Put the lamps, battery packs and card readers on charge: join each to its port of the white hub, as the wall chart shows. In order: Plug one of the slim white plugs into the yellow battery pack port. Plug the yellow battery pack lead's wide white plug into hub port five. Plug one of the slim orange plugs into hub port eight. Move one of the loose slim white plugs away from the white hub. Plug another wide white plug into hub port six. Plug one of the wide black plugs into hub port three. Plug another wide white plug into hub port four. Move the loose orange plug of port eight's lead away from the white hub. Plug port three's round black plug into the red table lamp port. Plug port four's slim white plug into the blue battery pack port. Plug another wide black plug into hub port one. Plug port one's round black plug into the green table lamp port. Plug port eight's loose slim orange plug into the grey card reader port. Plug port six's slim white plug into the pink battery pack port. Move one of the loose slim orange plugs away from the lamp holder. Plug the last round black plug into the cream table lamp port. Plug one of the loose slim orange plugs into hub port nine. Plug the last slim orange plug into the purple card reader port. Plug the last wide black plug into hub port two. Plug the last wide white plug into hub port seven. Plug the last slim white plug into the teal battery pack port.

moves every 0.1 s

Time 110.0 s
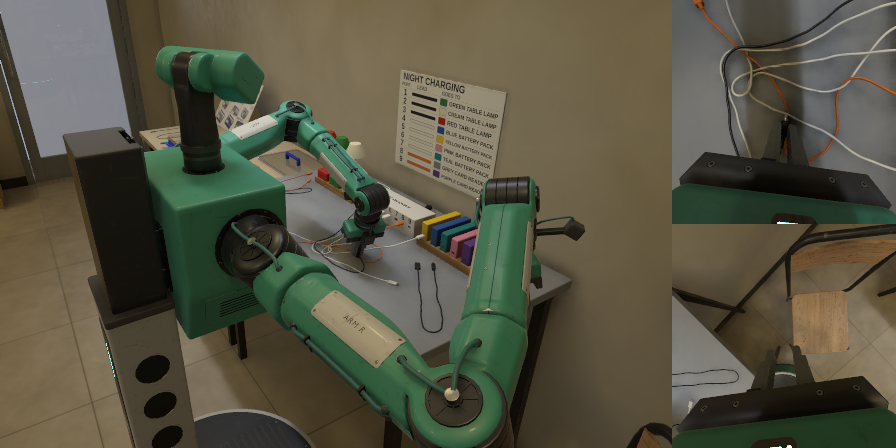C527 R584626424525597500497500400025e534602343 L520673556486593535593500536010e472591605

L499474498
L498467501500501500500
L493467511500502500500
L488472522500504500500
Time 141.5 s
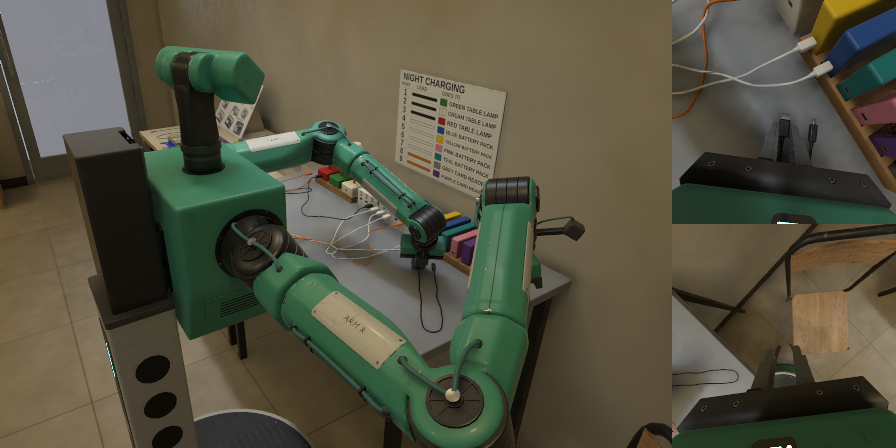C527 R584626424526597500497500400025e534602343 L562676541506586550599500489015e497598576

L497490499
L495480499
L493471501
L487464507
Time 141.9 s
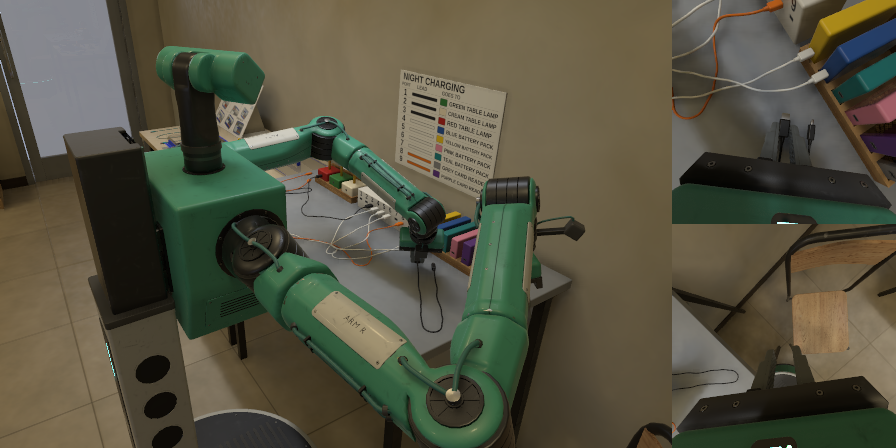C527 R584626424525597500498500400025e534602343 L561669541506586550599500489015e495594578

L480465514500501500500e484476519
L472471524500504500500e476476528
L466477532500506500500e469480535
L461483538500507501500e462485540
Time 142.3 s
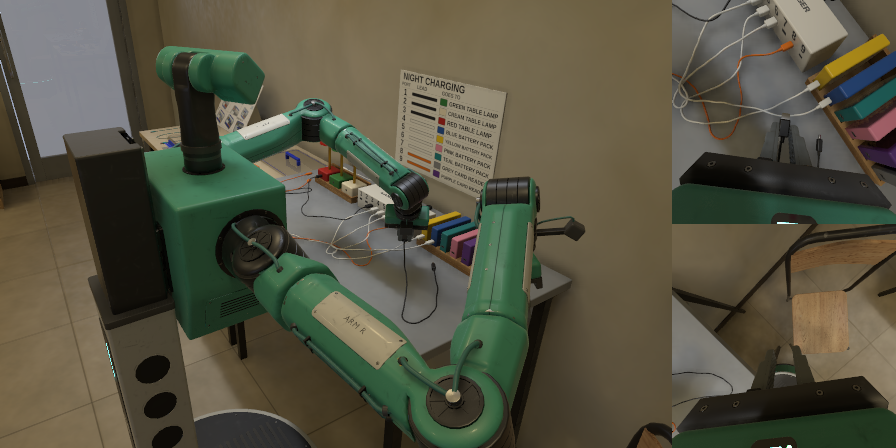C527 R584626424525597500498500400025e534602343 L551657550509586550599499484015e486584590

L460488541500507501500e458489540
L459490542500507501500e453489539
L459491542500508500500
L459492543500509500500
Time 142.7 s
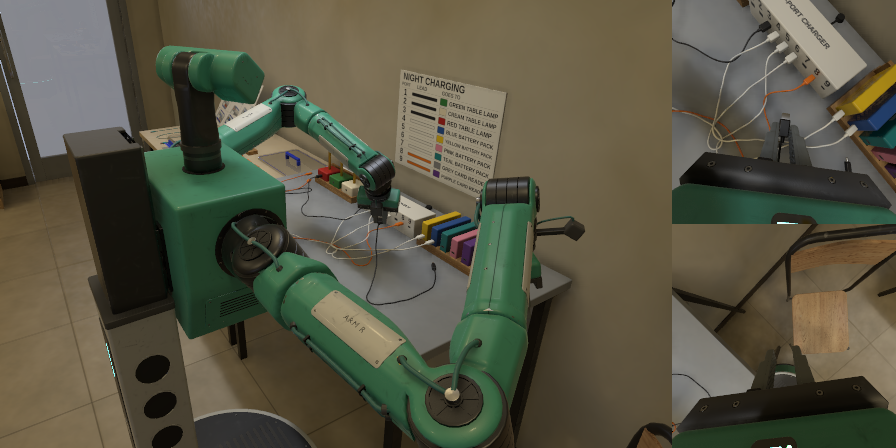C527 R584626424525597500498500400025e534602343 L535652568514586549596500473015e466579607

L460494544500509500500
L462496546500510501500e439500529
L463498547500511501500e435501525
L464498547500512500500e433504520
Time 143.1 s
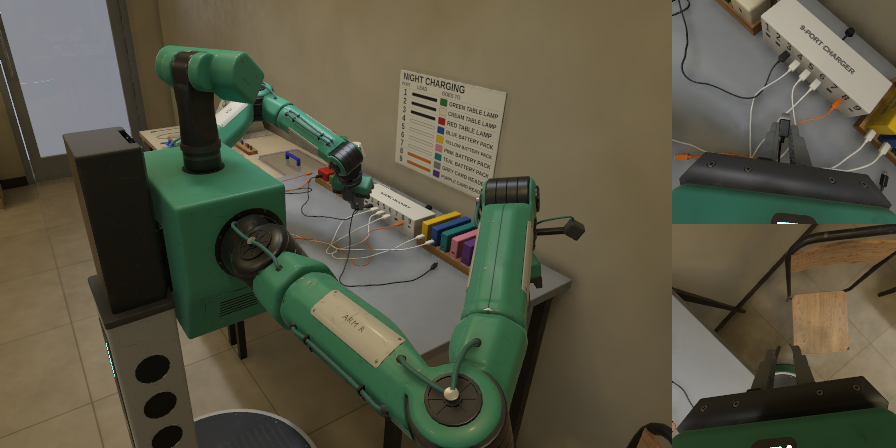C527 R584626424526597500498500400025e534602342 L520650587521586546591500459015e440579621

L464499546500512500500e430509517
L464499546500511500500e429512512
L464500546500511500500e428515507
L468500545500512500500e432516502
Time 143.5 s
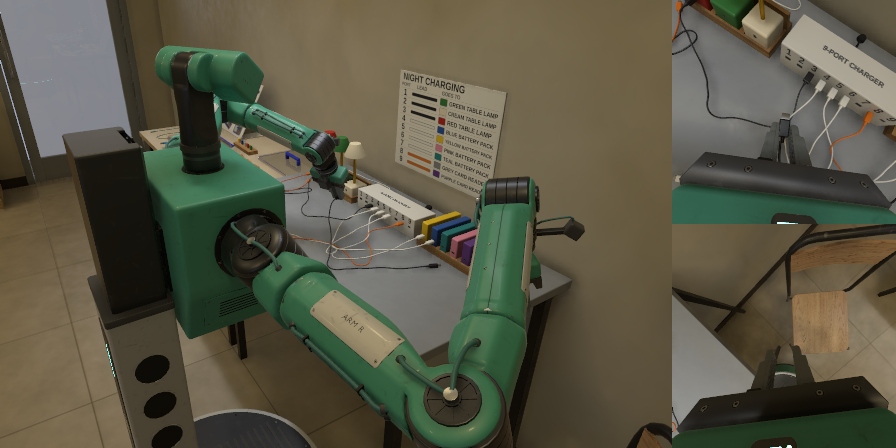C527 R584626424525597500498500400025e534602342 L506650607528586542583500444015e410584627

L474502543500513500500e442517498
L489506539500514500500e462514497
L505510533500515500500e483509499
L522515526500516500500e506505502
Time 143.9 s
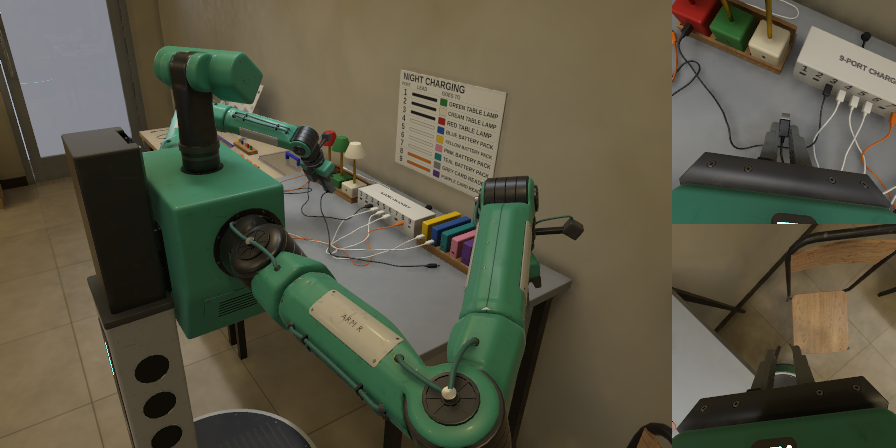C527 R583626424526597500497500400025e534602342 L502653624536587535570500428015e393589627

L532520520500516500500e521503504
L533522515500513500500e529501504
L528520512500509499500
L519516508501505499500
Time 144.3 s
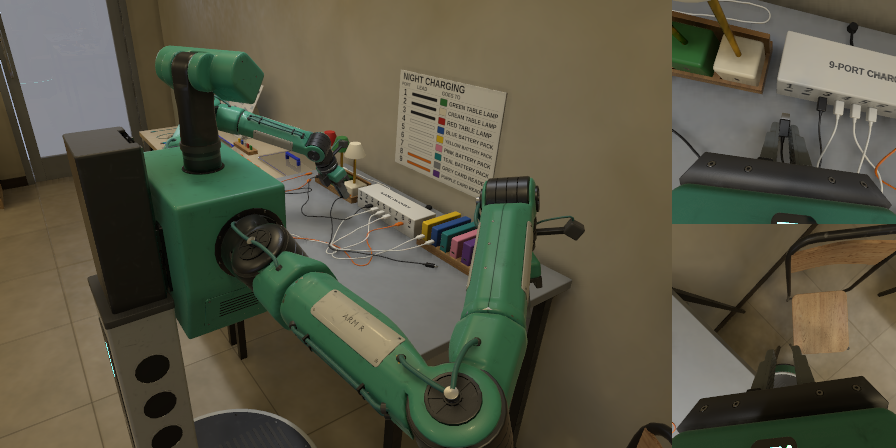C527 R584626424526597500498500400025e534602343 L515662631542587527555500417015e402590628

L511512504
L505506502
L502502501
hold
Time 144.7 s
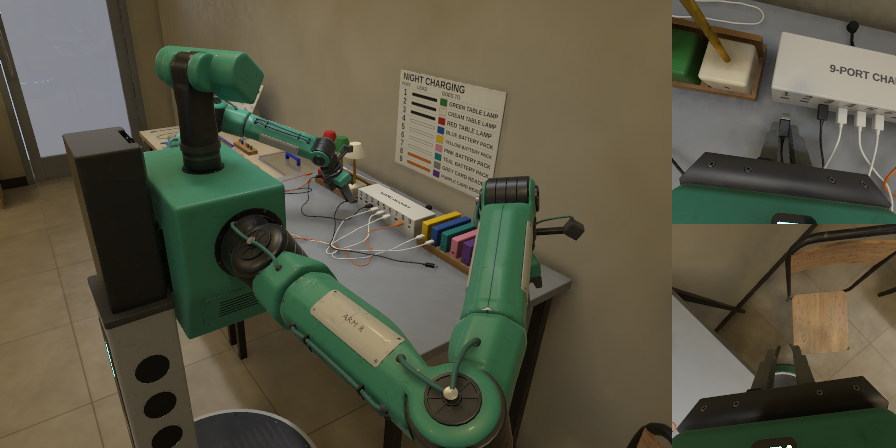C527 R584626424526597500498500400025e534602343 L518665632542586527554500416015e406592628

hold
L499499499499501500500
hold
L499499500500500500500
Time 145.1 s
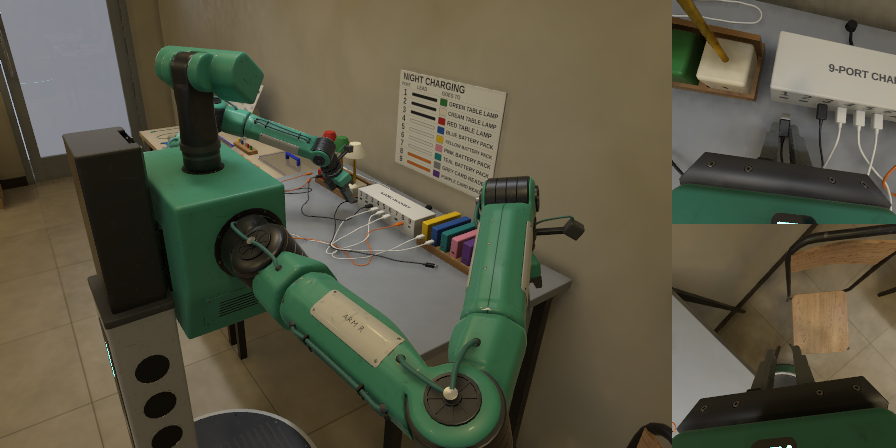C527 R583626424526597500497500400025e534602342 L518665632543587526553500415015e405592628

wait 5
L499499499
hold
hold
hold
L502501504
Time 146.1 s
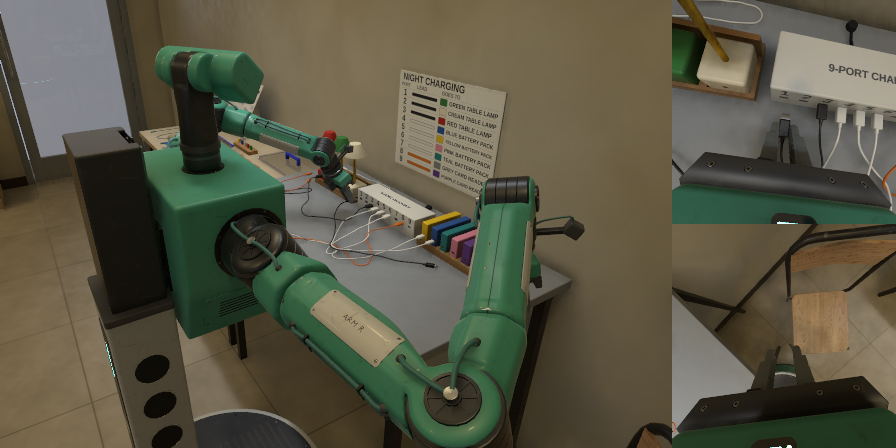C527 R584626424526597500497500400025e534602343 L518665632542586527553500415015e406592628

L505503508
L507504510
L507503509
L507501507
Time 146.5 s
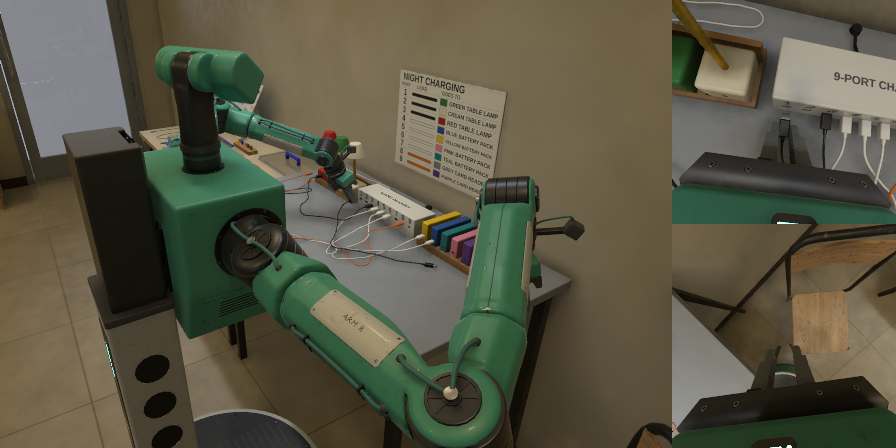C527 R584626424526597500497500400025e534602343 L521667636542587527554500416015e408592629

L507500506
L507499506
L507499505
L508498506500500499500
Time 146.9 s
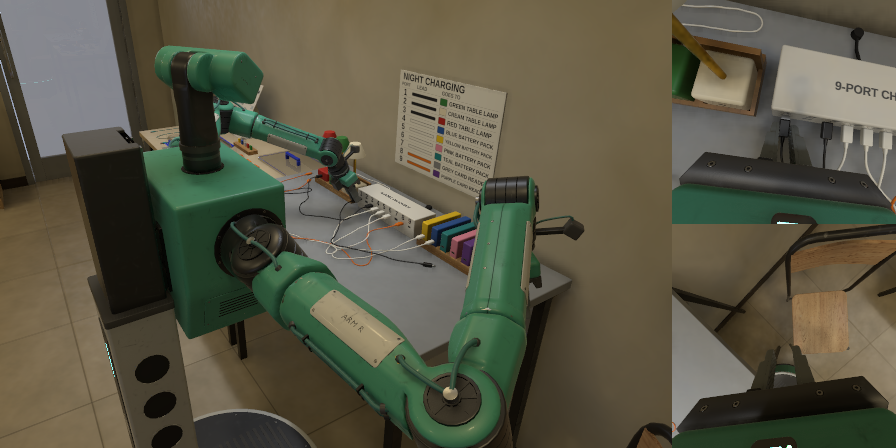C527 R583626424526597500498500400025e534602343 L524667638542587526554500416015e411592629

L509498507
L509499507
hold
L507499505
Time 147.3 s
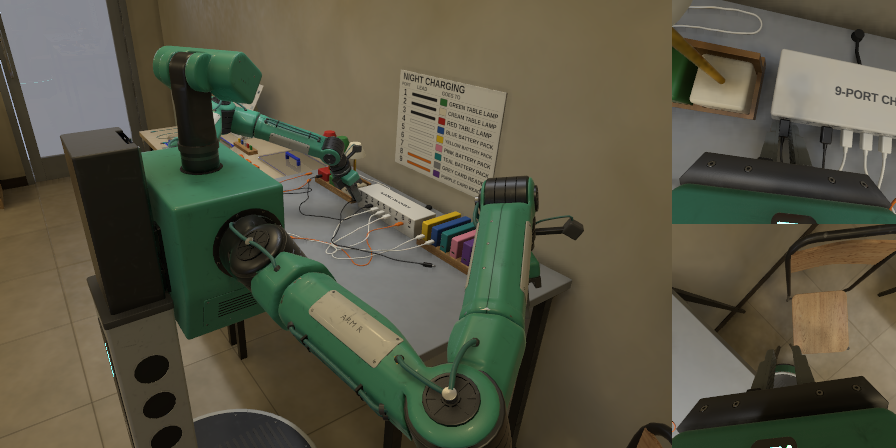C527 R583626424526597500498500400025e534602343 L525667638541587525553499415015e413593628

hold
hold
L503499503
L501499501e497499500
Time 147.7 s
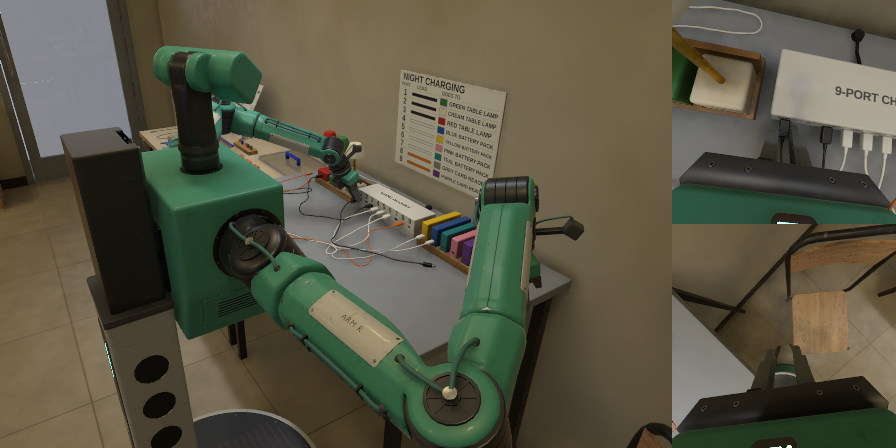C527 R583626424526597500497500400025e534602343 L525667638541587526553499416015e413593629

L499499500e496498500
L499498499e497499500
L499498499e499500500
Le500500500
hold
